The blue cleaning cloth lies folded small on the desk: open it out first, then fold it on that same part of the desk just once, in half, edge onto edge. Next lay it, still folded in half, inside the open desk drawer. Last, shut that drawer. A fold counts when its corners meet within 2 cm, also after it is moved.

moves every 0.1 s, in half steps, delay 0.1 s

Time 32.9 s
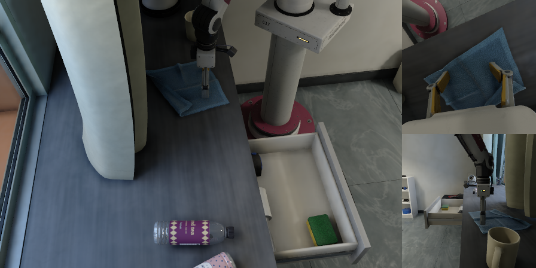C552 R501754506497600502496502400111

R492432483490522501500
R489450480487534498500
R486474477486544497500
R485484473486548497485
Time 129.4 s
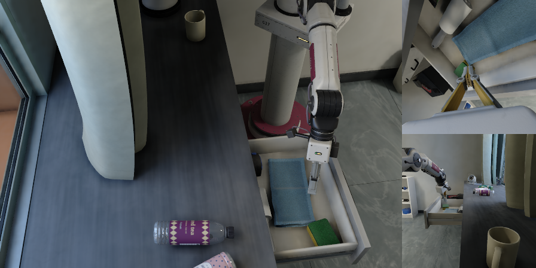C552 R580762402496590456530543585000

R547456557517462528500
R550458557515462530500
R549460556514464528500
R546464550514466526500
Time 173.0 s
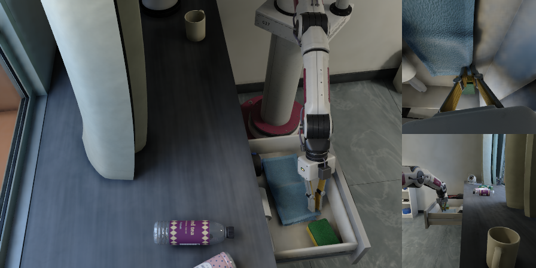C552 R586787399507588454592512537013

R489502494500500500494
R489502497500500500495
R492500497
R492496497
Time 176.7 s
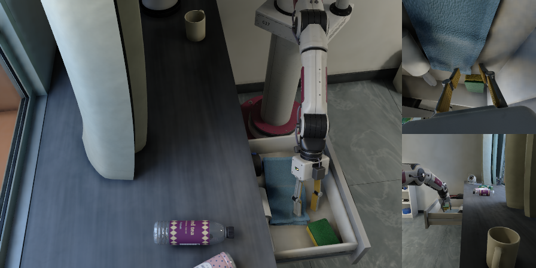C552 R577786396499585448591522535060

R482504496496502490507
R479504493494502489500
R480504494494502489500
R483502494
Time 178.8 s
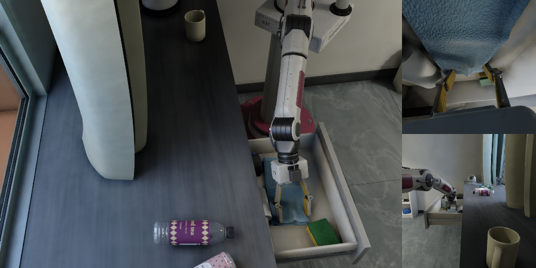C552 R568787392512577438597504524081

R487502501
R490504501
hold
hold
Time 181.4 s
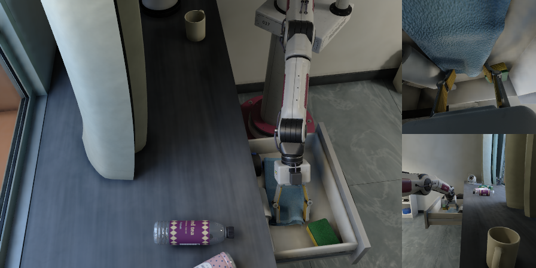C552 R566787390503579439600502507084

R508504503
R507504504501498499500
R504504501
hold
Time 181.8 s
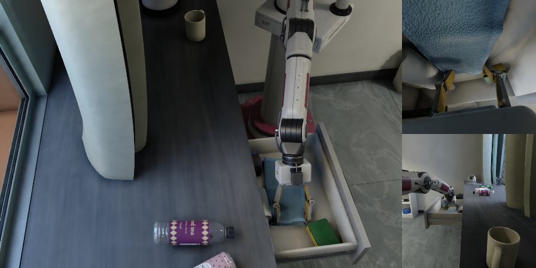C552 R567787390503578438600502508084

hold
hold
hold
R506506503501500499508
R510506502501498499514
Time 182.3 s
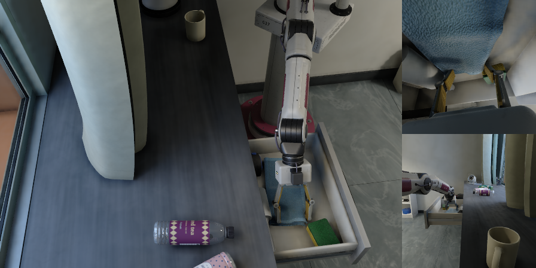C552 R567787390504579438600502508084

R513502502501496501500
R514496503501496504506
R508476503500496506500
R504452501501494507490
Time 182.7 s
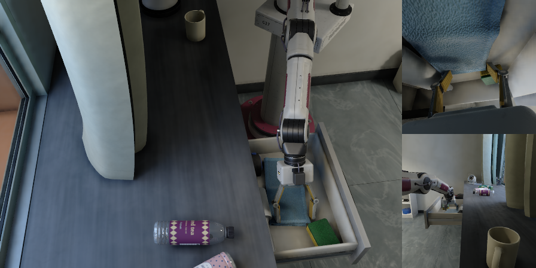C552 R568787390504579439600503509099

R499446499503488514466
R497456500505482523460
R496472501505478528461
R496478501505476534460
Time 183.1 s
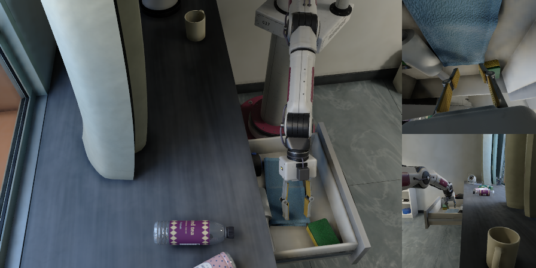C552 R569780391501580440598511516053

R494480500505474534470
R494480500505476534500
R494484500504482524500
R497492500
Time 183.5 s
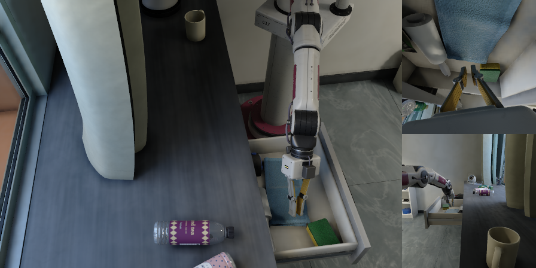C552 R568777391495581442593525528013

hold
hold
hold
hold
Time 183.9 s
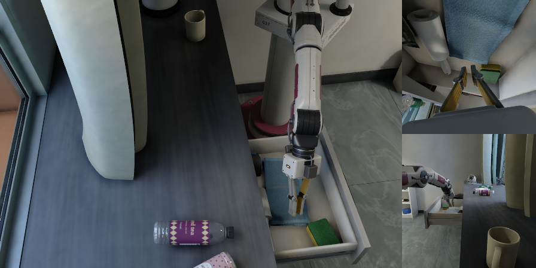C552 R568776391493581442590531532013

R507488513506486506497
R512476524513474513500
R518464536517462520495
R519462540520458523500
R521462544520456523500
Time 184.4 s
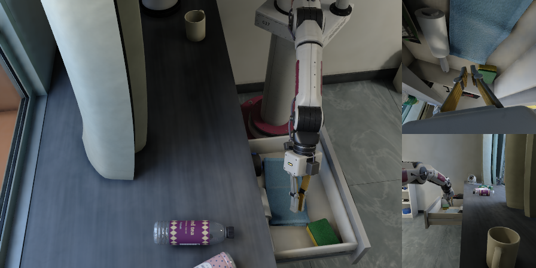C552 R569774393494583445584533543006

R521464544521456521494
R522466543521456521500
R522468543521456521500
R523470544520456523500
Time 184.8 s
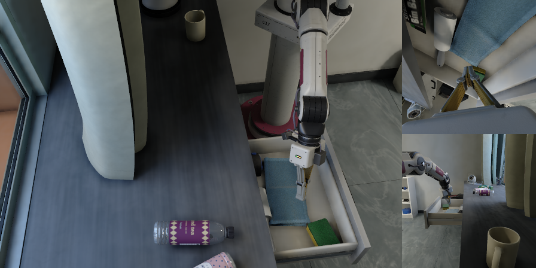C552 R572768399496588452569537562000

R525470546518456521500
R528476546518454521500
R529478547517454523500
R531480546517454523500
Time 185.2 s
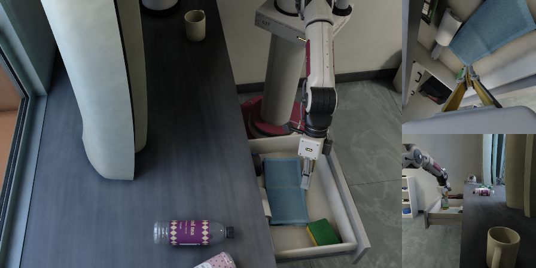C552 R576763406496592461545537581000

R530484548517456523500
R530484548515456521500
R530486548515454521500
R532486547515454521500
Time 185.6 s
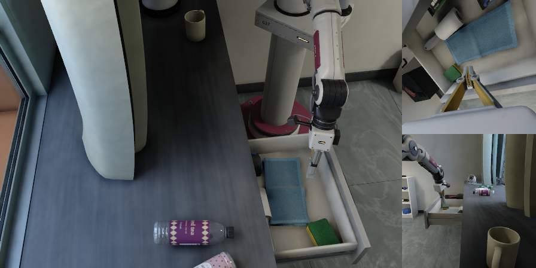C552 R581761414493594467519533592000

R531486546515456521500
R522490534511468517500
hold
hold
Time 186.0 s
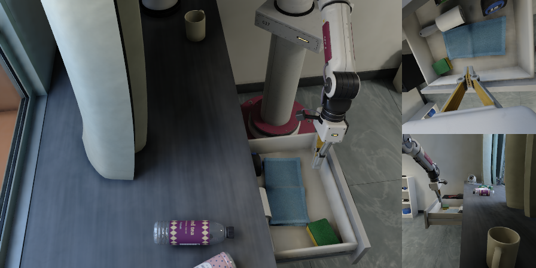C552 R586758421489595472493527596000

hold
hold
R544486493493504513500
R586474486486508525500
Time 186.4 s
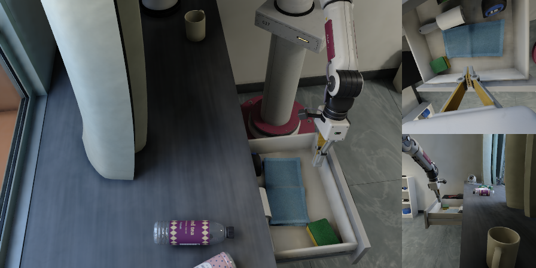C552 R586758422488596473489526596000

R626472480476512535500
R635480478468514536500
R632498478463516533500
R628514479460514531500
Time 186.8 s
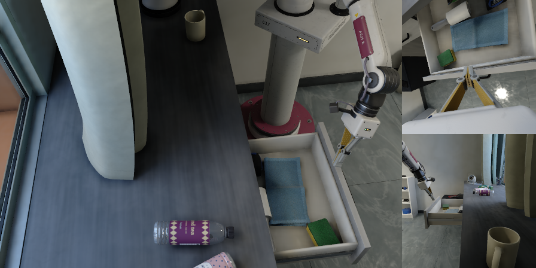C552 R603755419470588464490535593000

R616534479459514529500
R602554482461512526500
R575586485474508519500
R548614489489504511500
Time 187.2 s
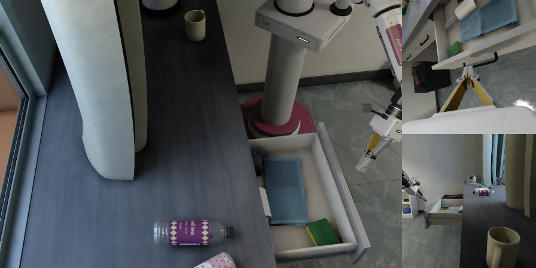C552 R621760416454573450490552585000

R516630493500502506500
R489626494506500503500
R466592494510500502500
R448552492510500502500
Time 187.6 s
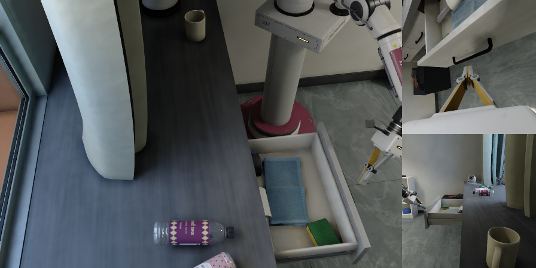C552 R624779415451571450489552585000

R442520492511500503500
R442504492511500503500
R439500492513500502500
R412500490511502503500
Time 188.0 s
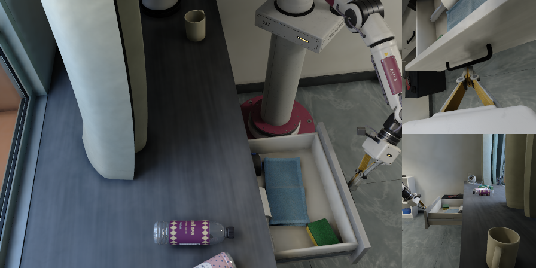C552 R618783414450574454488547587000

R390500487510502502500
R374500486
R359500484507502502500
R350500484506502503500
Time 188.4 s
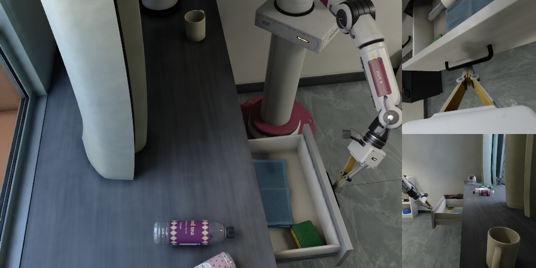C552 R603783412451576457488543590000

R347498484506502503500
R346498482506502503500
R346498482506502503500
R345498484506502503500
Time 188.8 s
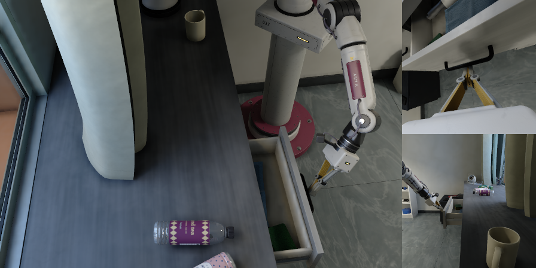C552 R583784410450577460487540591000

R345496484506502503500
R347496484506502503500
R360496485504504501500
R376496487
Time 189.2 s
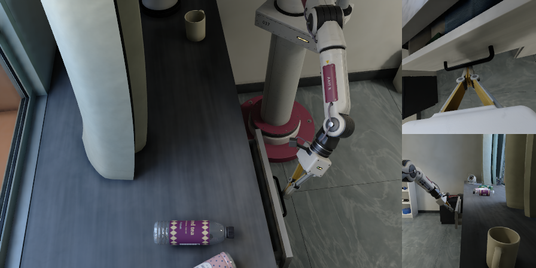C552 R561784408450578462487536592000

R398496490
R417496492500502503500
R429496493
R439496495
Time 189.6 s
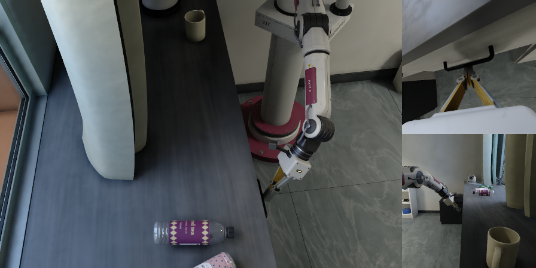C552 R547784406450579463488535593000

R452496497
hold
hold
hold
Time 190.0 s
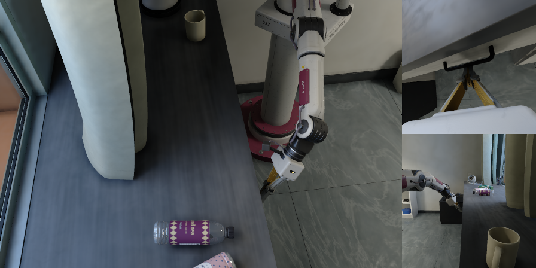C552 R543784406451579463487535593000

hold
hold
hold
hold
